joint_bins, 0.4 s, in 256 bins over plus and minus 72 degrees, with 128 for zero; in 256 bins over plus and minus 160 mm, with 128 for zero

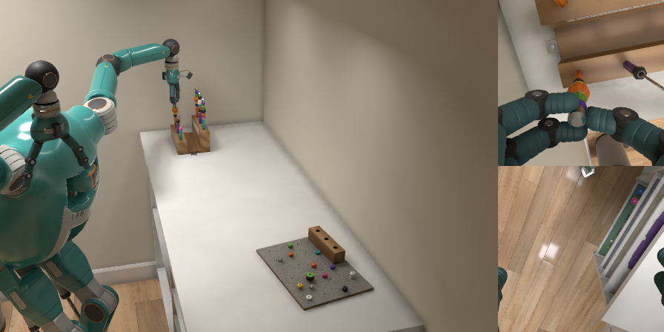R joints 170 100 -92 122 140 -115 4, 278 -284 1166, -1 0 -100, 47 88 0, 126, tips 0 -75 146, 12 74 147, -12 74 147. L joints 112 143 -101 62 -74 93 -129, 93 788 966, 1 0 -100, 32 -95 0, 0, tips 0 11 129, 12 -10 132, -12 -2 129. Torso joints 395. Base. Camera 1095 -1332 1772, -27 86 -43, 95 30 0

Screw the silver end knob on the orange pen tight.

128 128 128 128 128 128 128 255 128 128 128 128 128 128 128 128 128 128 128 128 128 128 128 94 0 128 128 128 128 129 128 128 128 128 128 128 128 128
